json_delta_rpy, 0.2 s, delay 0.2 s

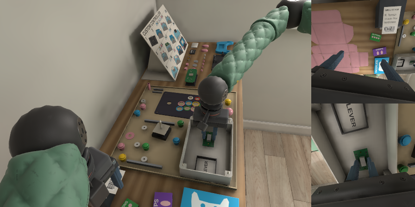R 676 -40 834, 0 0 -100, 96 28 0, 24. L 742 394 1043, 0 0 -100, 0 -100 0, 110. Base. Camera 514 461 1447, 46 -61 -65, -84 -52 -11

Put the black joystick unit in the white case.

{"right": {"position": {"x": 17.7, "y": 5.4, "z": 21.6}, "rotation": {"roll": -0.1, "pitch": 0.0, "yaw": -0.8}, "grip": 0.64}, "left": {"position": {"x": -0.3, "y": -0.2, "z": 0.4}}}
